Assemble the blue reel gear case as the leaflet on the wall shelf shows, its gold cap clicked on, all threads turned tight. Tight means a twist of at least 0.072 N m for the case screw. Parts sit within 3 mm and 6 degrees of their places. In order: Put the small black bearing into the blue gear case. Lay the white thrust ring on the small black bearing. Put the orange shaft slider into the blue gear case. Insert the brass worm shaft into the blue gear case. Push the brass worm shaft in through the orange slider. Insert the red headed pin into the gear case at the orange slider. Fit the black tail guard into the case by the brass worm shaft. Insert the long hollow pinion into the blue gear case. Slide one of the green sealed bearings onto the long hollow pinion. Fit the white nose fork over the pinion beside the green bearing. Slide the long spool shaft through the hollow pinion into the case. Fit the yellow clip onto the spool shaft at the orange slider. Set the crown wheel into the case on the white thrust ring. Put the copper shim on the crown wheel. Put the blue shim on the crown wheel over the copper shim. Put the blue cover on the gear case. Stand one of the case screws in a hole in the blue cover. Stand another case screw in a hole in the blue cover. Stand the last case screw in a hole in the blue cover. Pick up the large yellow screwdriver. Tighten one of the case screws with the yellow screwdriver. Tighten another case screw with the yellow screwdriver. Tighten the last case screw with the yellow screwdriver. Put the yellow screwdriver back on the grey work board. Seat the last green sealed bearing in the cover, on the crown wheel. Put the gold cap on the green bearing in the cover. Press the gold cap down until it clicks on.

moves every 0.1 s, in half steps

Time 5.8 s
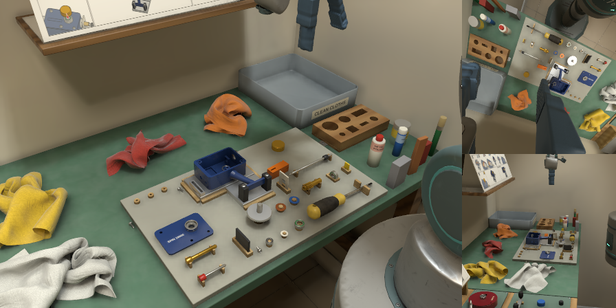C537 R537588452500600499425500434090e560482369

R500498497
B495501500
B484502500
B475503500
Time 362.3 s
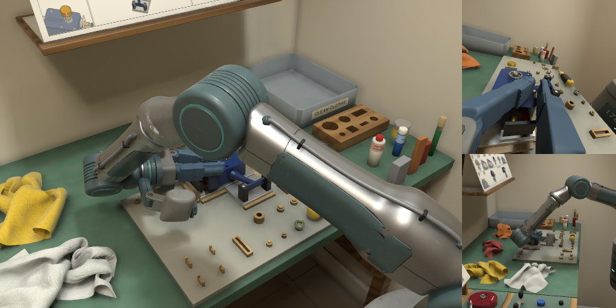C537 R494651435592519533534500406009e495577374

hold
hold
hold
hold
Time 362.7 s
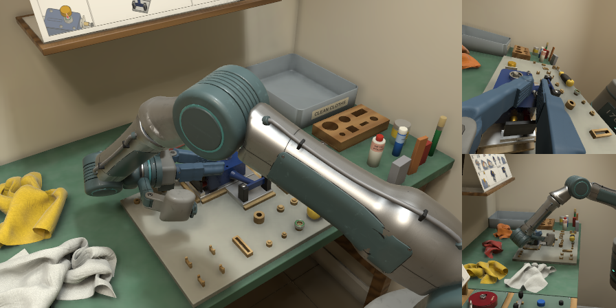C537 R494651435592519533534500406012e495577374

R503498499
hold
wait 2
R503494497
R503492497
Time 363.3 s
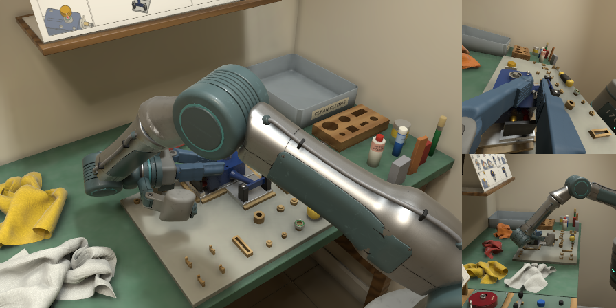C537 R494651435592519533534500406012e495577374

R503486497
R504484499
R503484499
R503488499
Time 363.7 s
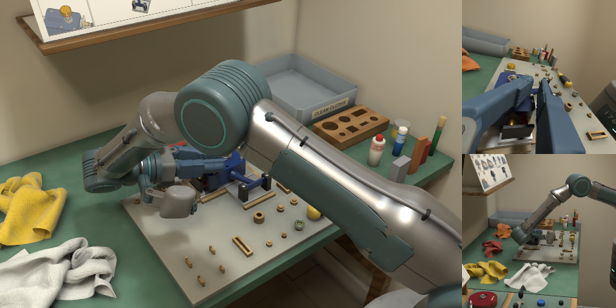C537 R494648434592519533534500406012e496575373

hold
hold
hold
R503492499499500504500
R503488499495500509503
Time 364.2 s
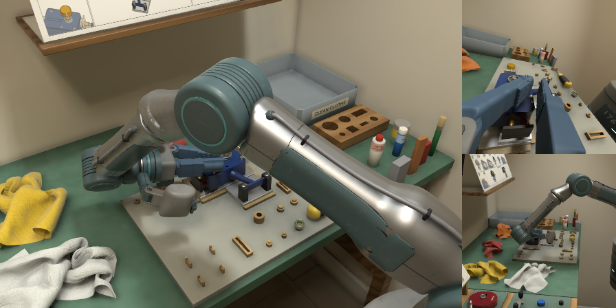C537 R494647434592520533534500406012e496574373

R503486499487496525500
R502490501480492542504
R501494498472490556500
R497500497468490562500
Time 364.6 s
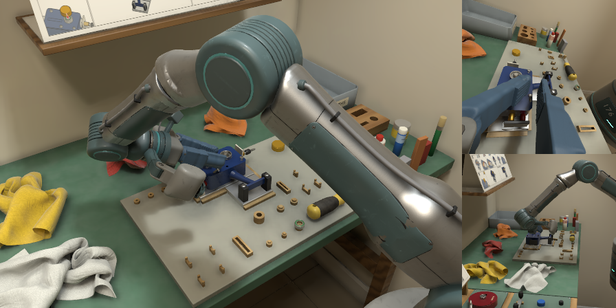C537 R494646434582547533539496408016e504558370

R495502497465490568500
R493504496466488568500
R493502496466488568500
R492500493466490568503
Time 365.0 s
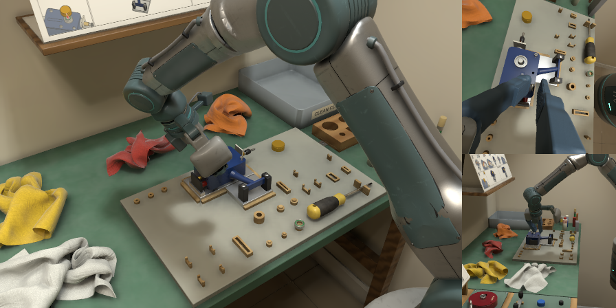C537 R492647433542589519550495413016e522539368

R490498494466490566503
R490496494470490561503
R492494497477492547500
R497494498485496531500
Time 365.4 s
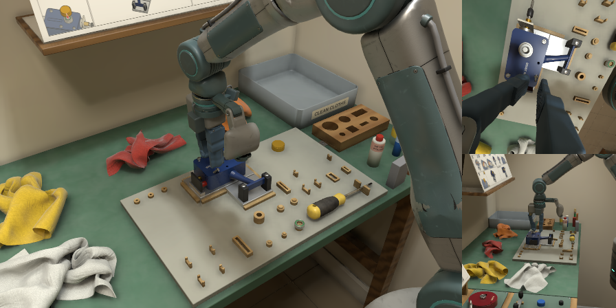C537 R490647432507600503556499417019e537531369

R497498498492498516500
hold
hold
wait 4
R501498496
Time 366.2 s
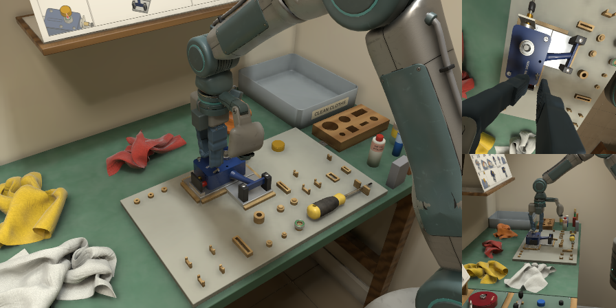C537 R490647432500600500557500417019e539530369

hold
R501498496
hold
hold
R504502501500500500497
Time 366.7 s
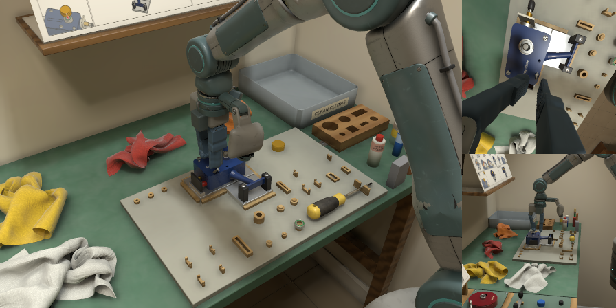C537 R490647432500600500556500417019e539530369

R508506503
R513512506
R518516510
R519520511
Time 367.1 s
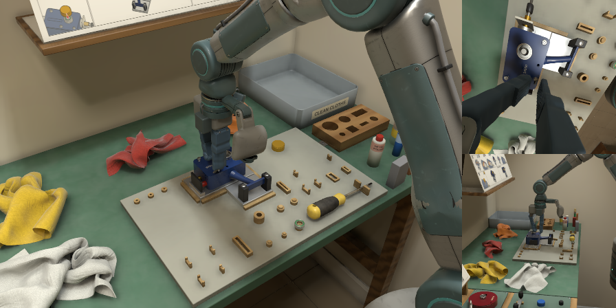C537 R492650433500600499556500417016e539531371

R518522510
R513522506
R508518503501500498500
R502512501
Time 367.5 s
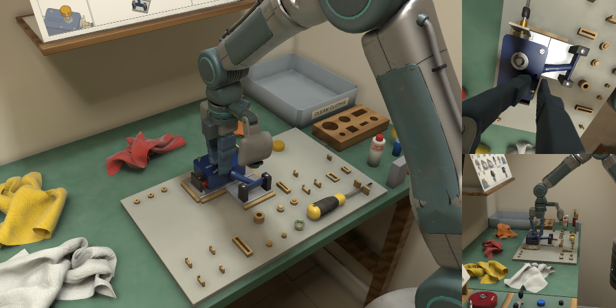C537 R495655435500600500557499418016e539533373

R498506499
R501502498
hold
hold
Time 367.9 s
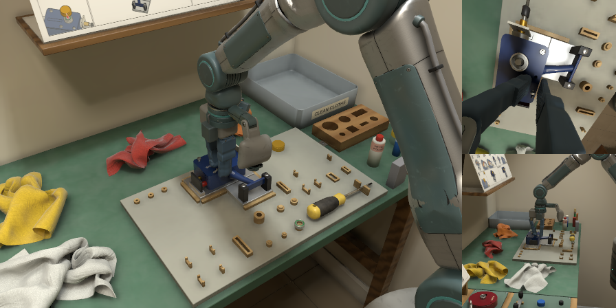C537 R494656435501600500557500418016e539533374

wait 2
R499498497
hold
R501500498
R501502498
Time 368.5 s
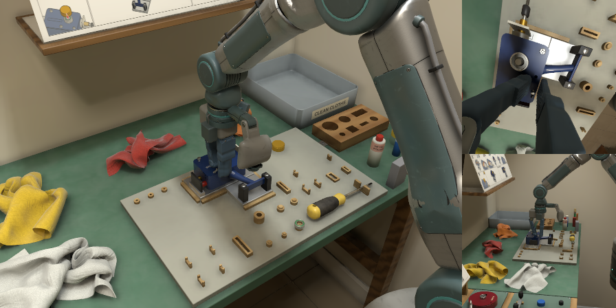C537 R494656435501600500557500418016e539533374

hold
R501500498
R501498498
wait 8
R501498498500500500494
hold
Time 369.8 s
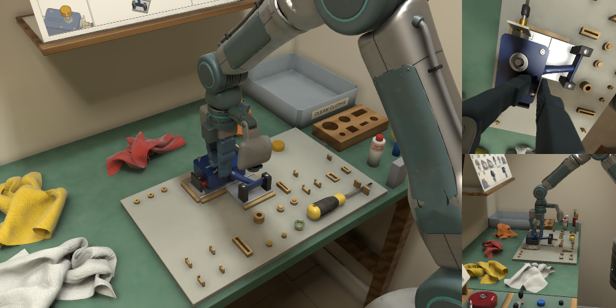C537 R494656435501600500557500418016e538533374

hold
hold
hold
hold
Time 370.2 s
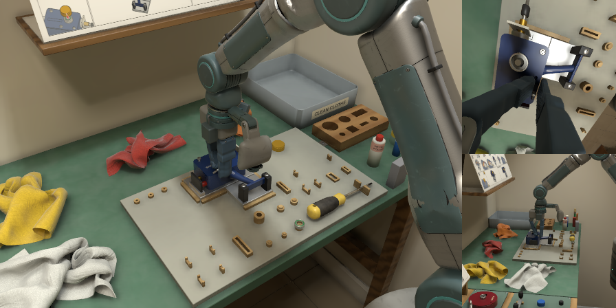C537 R494657435501600500557499418010e538533374

hold
R501500498
hold
R501500498
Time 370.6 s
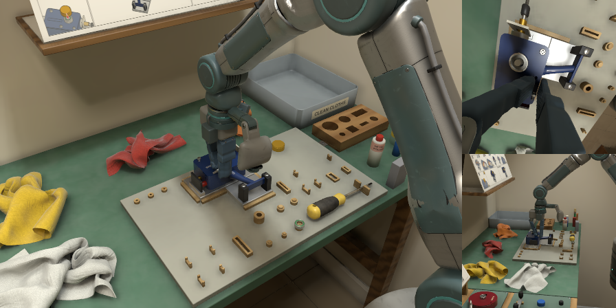C537 R494657435501600500557499418010e538533374

R501500498500500500503
R501500498500500500503
R501500498500500500503
R500500500500500500496
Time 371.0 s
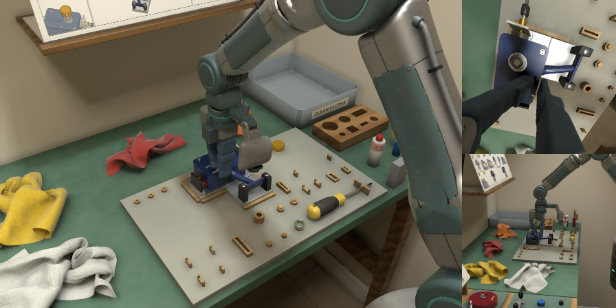C537 R495657435501600500557500418012e538533374

hold
hold
hold
hold
R499496497
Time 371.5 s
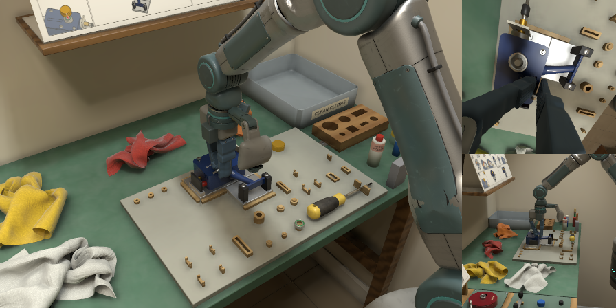C537 R494657435501600500557499418008e538533374

R501490498
R501478498504500498500
R503470499507498493500
R506470502521492480500
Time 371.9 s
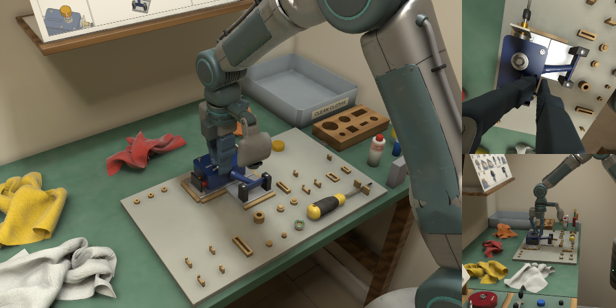C537 R495653435503600502557500418008e539532372

R509476508534488468500
R510482510546484457500
R512484514554482448500
R512486514558480447500
